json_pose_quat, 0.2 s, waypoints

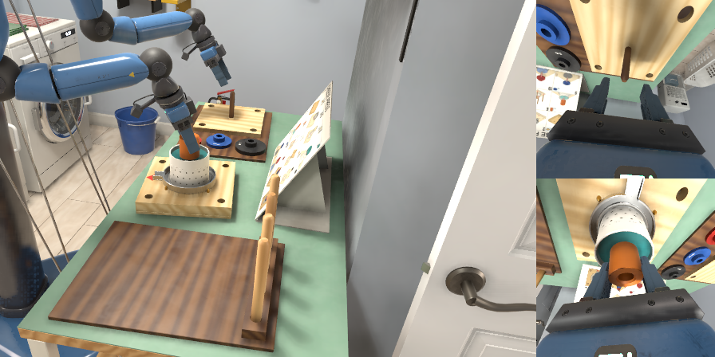R 447 -83 155, 33 12 -94, -34 94 -1, 51. L 531 406 168, 50 -9 -86, 17 98 0, 55. Base. Camera 529 -1092 664, 11 85 -51, 99 -8 9
{"right": {"position": [0.447, -0.083, 0.155], "rotation": [0.178, -0.172, 0.969, 0.028], "gripper": 0.051}, "left": {"position": [0.531, 0.406, 0.168], "rotation": [0.260, 0.084, 0.962, -0.025], "gripper": 0.055}, "base": [0.000, 0.000, 0.000]}

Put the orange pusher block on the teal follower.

{"right": {"gripper": 0.064}, "left": {"position": [0.531, 0.405, 0.168]}}
